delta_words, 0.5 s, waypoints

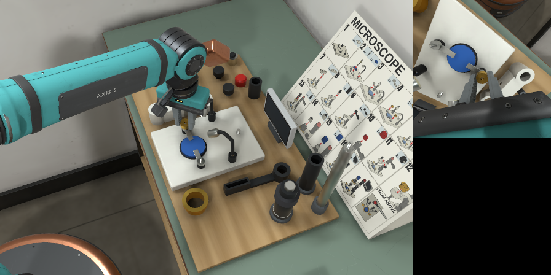R -58 791 601, -1 100 0, -94 -1 35, 23. Camera 864, -1 82 57, 100 1 0

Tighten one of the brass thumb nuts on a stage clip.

R right 1 cw 69 close 10
